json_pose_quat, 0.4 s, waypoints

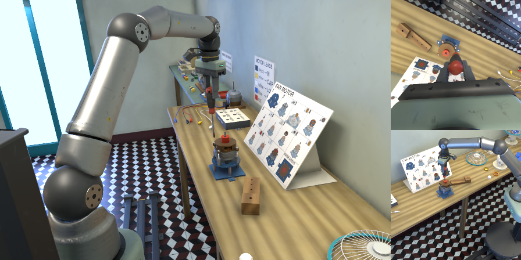R 628 -172 299, 0 0 -100, 61 79 0, 31. Base. Camera -439 -409 610, 89 25 -38, 25 -97 -7
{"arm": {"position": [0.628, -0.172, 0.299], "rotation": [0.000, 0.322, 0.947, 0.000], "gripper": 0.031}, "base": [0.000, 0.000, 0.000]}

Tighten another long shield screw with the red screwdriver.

{"arm": {"position": [0.626, -0.172, 0.299], "rotation": [0.000, -0.093, 0.996, 0.001], "gripper": 0.022}}
